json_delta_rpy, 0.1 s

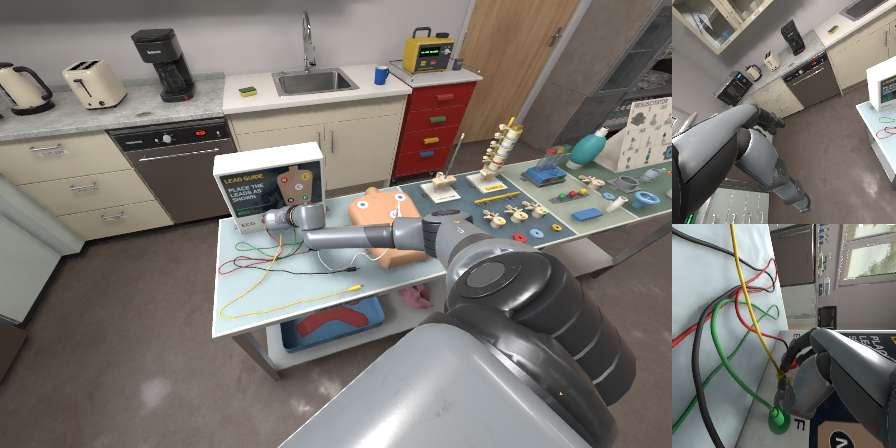R 693 -215 49, 66 -27 -70, 43 90 6, 1, tips 17 33 108, 25 56 108, 6 44 66, -13 42 58. L 520 295 598, 0 0 -100, -100 0 0, 96, tips 17 13 122, 29 -106 123, 6 -107 125, -18 -107 121. Base. Head -36 47. Camera 114 -46 662, 55 -40 -74, -59 -81 0

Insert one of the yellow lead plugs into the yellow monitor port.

{"right": {"position": {"x": -2.9, "y": 0.9, "z": -0.2}, "rotation": {"roll": 0.0, "pitch": -0.1, "yaw": -0.3}, "grip": 0.00, "thumb": {"thumb_x": 0.3, "thumb_y": -1.1, "thumb_z": 0.0}, "ring": {"ring_x": 0.1, "ring_y": -0.7, "ring_z": 1.8}}}
